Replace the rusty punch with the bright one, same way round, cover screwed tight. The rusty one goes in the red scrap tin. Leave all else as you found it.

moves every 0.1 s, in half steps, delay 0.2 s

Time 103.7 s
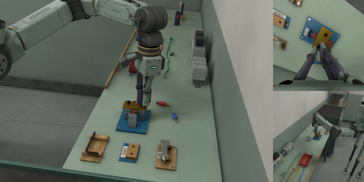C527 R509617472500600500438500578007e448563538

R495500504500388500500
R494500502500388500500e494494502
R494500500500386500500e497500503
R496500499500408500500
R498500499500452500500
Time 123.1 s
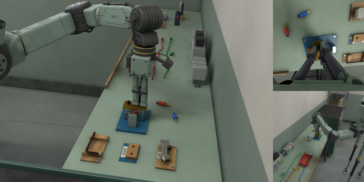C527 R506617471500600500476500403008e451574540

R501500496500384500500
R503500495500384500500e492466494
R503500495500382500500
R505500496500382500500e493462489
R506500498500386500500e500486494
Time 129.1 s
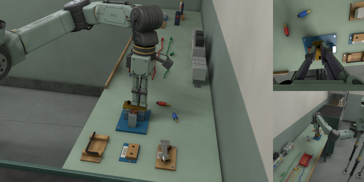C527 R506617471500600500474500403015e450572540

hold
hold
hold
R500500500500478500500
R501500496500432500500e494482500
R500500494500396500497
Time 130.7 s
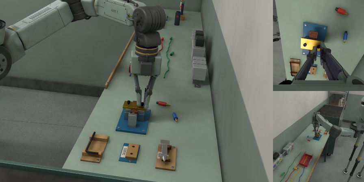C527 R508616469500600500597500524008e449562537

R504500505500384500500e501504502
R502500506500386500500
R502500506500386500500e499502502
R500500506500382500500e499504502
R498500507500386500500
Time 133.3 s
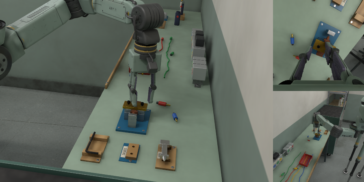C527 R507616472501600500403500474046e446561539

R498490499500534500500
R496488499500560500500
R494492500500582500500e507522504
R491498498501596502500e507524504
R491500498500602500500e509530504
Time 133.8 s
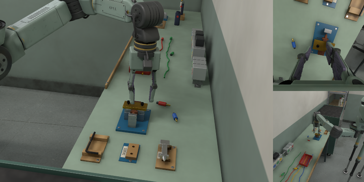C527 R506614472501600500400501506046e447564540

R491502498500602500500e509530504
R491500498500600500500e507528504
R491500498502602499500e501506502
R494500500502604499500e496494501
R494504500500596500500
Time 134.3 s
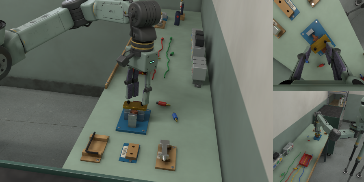C527 R504614471500600499446501584046e449570541

R494514500500576500500
R496522499500554500500e502522506
R498524499501524502500
R500520500
R500510500500500500500
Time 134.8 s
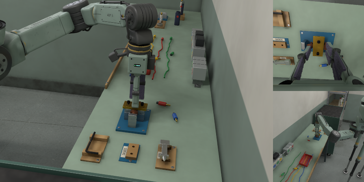C527 R502617471500600500514500599046e449574542

hold
hold
hold
R500500500500500500483
hold
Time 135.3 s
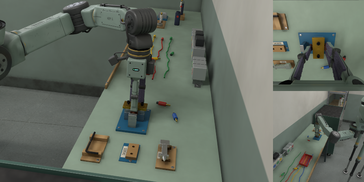C527 R502619471500600500514500599046e449575542

hold
hold
hold
hold
hold
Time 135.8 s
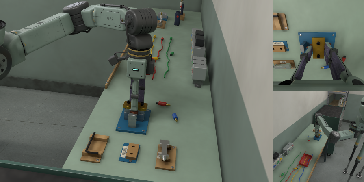C527 R502619471500600500514500599035e449575542

R500500500500500500490
R502488499
R505466496e502476491
R521458486e506448478
R550470470e528452457
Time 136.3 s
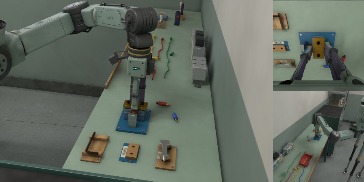C527 R503614471500600500514500599035e449573542

R573488455e549478443
R582500450e559496434
R578510451e555508437
R564530462e542516451
R543548474
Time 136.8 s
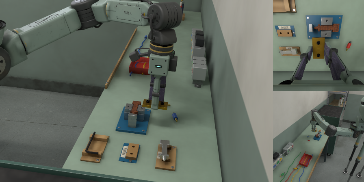C527 R520613460499600500514500599035e461567526

R522556488
R509556495
R502546499
R500536500
R498526501
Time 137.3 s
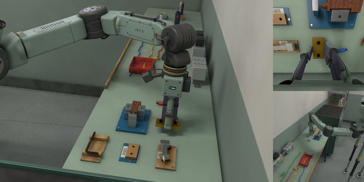C527 R527626456500600500514500599035e466575523

R498516501
Re497496503
hold
hold
hold
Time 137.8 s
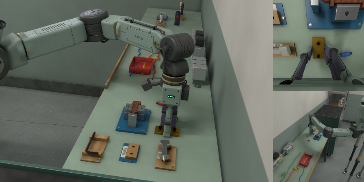C527 R526630456500600500514500599035e466576523

R500500500500500500510
R500500500500500500507
hold
hold
R500490500
R500466500
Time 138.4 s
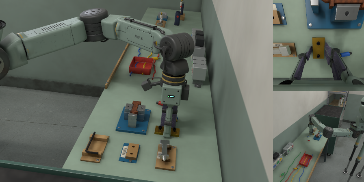C527 R526630456500600500514500599042e466576523

R497442503500506500500
R491428511500520500500
R480434524500542500500e481472516
R464460541500572500500e469486538
R452482553500594500500e462506552
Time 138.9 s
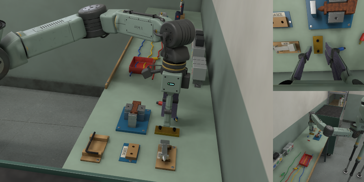C527 R525618458500600500525500597042e464571524

R449496556501600502500e460520557
R449500556501598502500e450498553
R450502553500596500500e447494550
R452502553501594502500e448496545
R459502547501584502500e452492538
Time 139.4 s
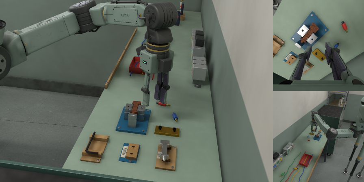C527 R511614473501600500593499536042e451571539

R470506533500562500500e462498529
R481518522500538500500
R491522511501520502500
hold
hold
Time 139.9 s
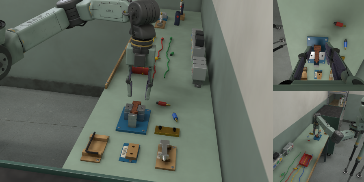C527 R504617482500600499599500487042e443573547

hold
hold
R500512500502500499493
R500522500
R500522500500498500500
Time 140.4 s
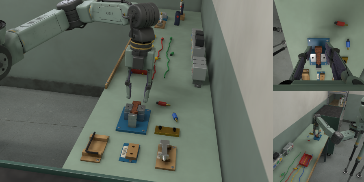C527 R504619482500600500599500485039e443573547

R500518500
hold
hold
hold
R500500500500500500464
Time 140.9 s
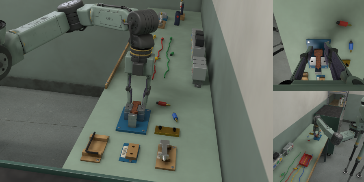C527 R504622482500600500599500486035e443575547

hold
hold
hold
hold
hold
hold
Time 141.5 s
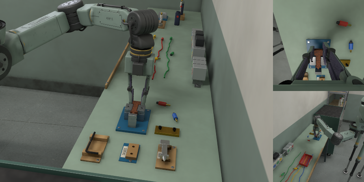C527 R504622482500600500599500486025e443575547

hold
R500490500
R500472500
R500454506e493474498
R501442520e487468499
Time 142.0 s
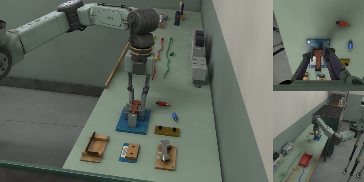C527 R504619482500600500599500486025e443574547

R503448549e476482511
R504472582e454482523
R507490606e438478530
R508496610e445492528
R507500614e453506525
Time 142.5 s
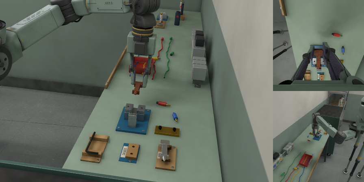C527 R505610498500600500599500486025e434568551

R506502612e460510521
R507500614e466510518
R506498612e473508514
R507500616e480512512
R509500614e484510509
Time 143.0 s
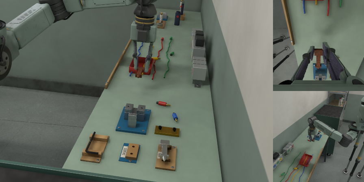C527 R507609529500600500599500486025e424570556

R507500614502502499500e489504505
R507500614e494502502
R508500612e506502498
R508498610e515502496
R507500602e519502493
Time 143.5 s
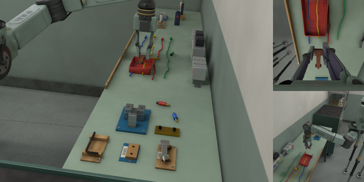C527 R509610561500600500599500485025e422572557

R507502592e525500491
R506512575e523504492
R506528559e520514497
R505542540e511520501
R505544519e503520503
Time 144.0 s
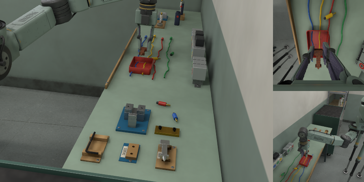C527 R510613584500600500599500485025e428574556

R504532505
hold
R500502500
hold
hold
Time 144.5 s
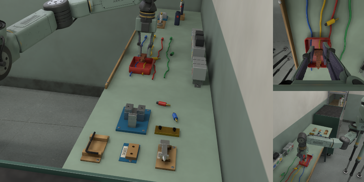C527 R511619587500600501599500485025e428577556

R498518499
R496534499500498500500
R496538501
R498532501
R498526501
R500518500
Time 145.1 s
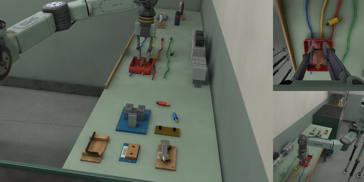C527 R510627587500600501599500486025e426581558

R500508500
R500502500
hold
hold
R500500500500500500512
hold
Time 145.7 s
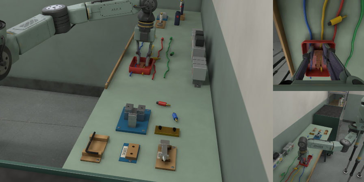C527 R510629587500600500599500486025e425583558

hold
hold
hold
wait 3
R500486500
R500460500e505474495
